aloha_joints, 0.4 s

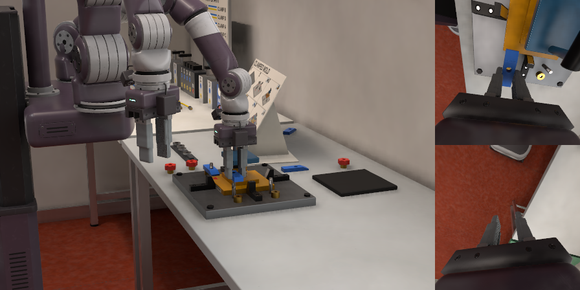R joints 80 6 19 124 0 31 -20, 109 -475 251, 0 -1 -100, 87 49 0, 34. L joints -47 53 15 76 1 35 -44, 380 -159 92, -1 0 -100, 100 -1 -1, 24. Torso joints 826. Base. Camera -168 -1688 592, 30 92 -26, 95 -32 -1
[-0.822, 0.933, 0.269, 1.331, 0.012, 0.610, -0.769, 0.25, 1.405, 0.102, 0.326, 2.156, 0.001, 0.549, -0.351, 0.36, 0.826, 0.000, 0.000, 0.000]

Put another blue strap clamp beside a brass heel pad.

[-0.823, 0.948, 0.268, 1.319, 0.011, 0.608, -0.767, 0.00, 1.405, 0.103, 0.326, 2.156, 0.001, 0.549, -0.352, 0.36, 0.826, 0.000, 0.000, 0.000]
